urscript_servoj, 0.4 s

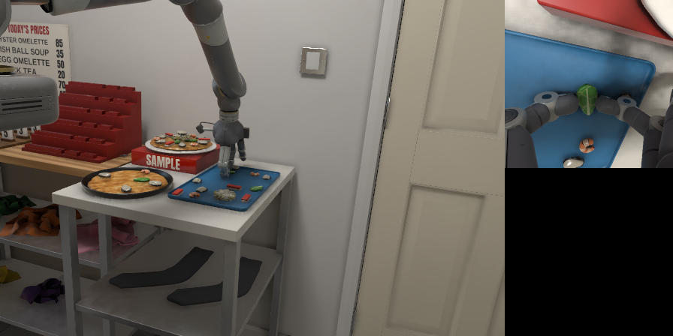R joints 30 69 26 72 -44 45 -21, 741 -151 12, 14 3 -99, 96 23 14, 20, tips 0 -25 158, 30 116 165, 0 18 160, -30 115 165. Torso joints 861. Base. Camera -378 -673 379, 90 35 -27, 38 -92 6
servoj([0.5157, 1.2037, 0.4579, 1.2578, -0.7741, 0.7859, -0.3670])
rq_move(222)
set_thumb([0.000, -0.025, 0.158])
set_index([0.030, 0.116, 0.165])
set_middle([0.000, 0.018, 0.160])
set_ring([-0.030, 0.115, 0.165])
set_torso([0.861])
set_base([0.000, 0.000, 0.0000])

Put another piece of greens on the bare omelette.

servoj([0.5176, 1.1845, 0.4601, 1.2722, -0.7707, 0.7911, -0.3669])
rq_move(248)
set_thumb([0.000, -0.022, 0.158])
set_index([0.030, 0.117, 0.163])
set_middle([0.000, 0.015, 0.159])
set_ring([-0.030, 0.118, 0.162])
set_base([0.000, 0.000, -0.0005])
